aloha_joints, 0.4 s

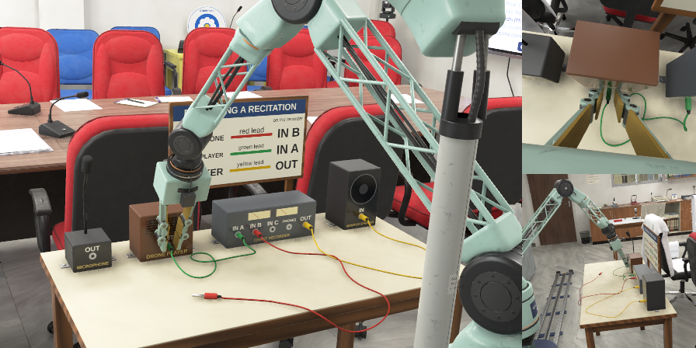R joints -24 41 102 -28 18 49, 871 322 63, 38 1 -93, 1 -100 -1, 28. Torso joints 21. Base. Camera -740 888 780, 85 -44 -29, -44 -90 5
[-0.420, 0.724, 1.775, -0.484, 0.318, 0.847, 0.16, 0.021, 0.000, 0.000, 0.000]

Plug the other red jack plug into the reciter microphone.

[-0.423, 0.703, 1.789, -0.464, 0.327, 0.826, 0.16, 0.021, 0.000, 0.000, 0.000]
